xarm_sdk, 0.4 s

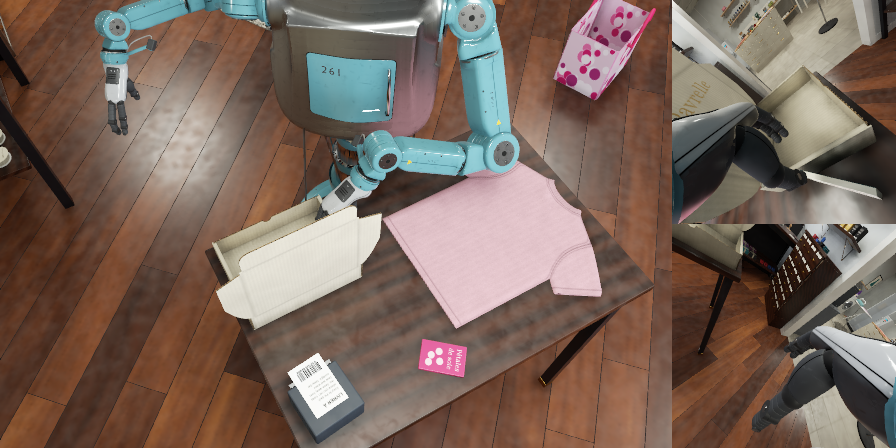R 140 -577 121, 0 0 -100, 100 0 0, 96, tips 15 -12 123, 21 106 124, 4 106 125. L 382 5 113, 1 -2 -100, -70 71 -2, 59, tips 15 -10 125, 21 -84 125, 4 -84 125. Base. Camera 1115 142 1334, -51 -10 -86, -15 99 -2
right.set_servo_cartesian([140.0, -577.3, 121.0, 180.0, 0.0, 90.0])
right.set_gripper_position(850)
right.move_thumb(15.0, -12.0, 123.1)
right.move_index(21.2, 105.6, 124.3)
right.move_middle(4.0, 106.3, 125.3)
left.set_servo_cartesian([382.1, 5.0, 112.6, -179.1, -0.4, -135.5])
left.set_gripper_position(523)
left.move_thumb(15.2, -9.8, 124.6)
left.move_index(20.9, -83.8, 125.4)
left.move_middle(4.3, -84.0, 125.4)
base.move(0.0, 0.0, 0.0)

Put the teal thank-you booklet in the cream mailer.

left.set_servo_cartesian([367.9, 10.2, 112.2, -179.2, -0.3, -146.9])
left.set_gripper_position(428)
left.move_thumb(15.2, -14.9, 124.6)
left.move_index(20.9, -79.0, 125.4)
left.move_middle(4.3, -78.4, 125.4)
base.move(0.1, -0.1, 0.0)
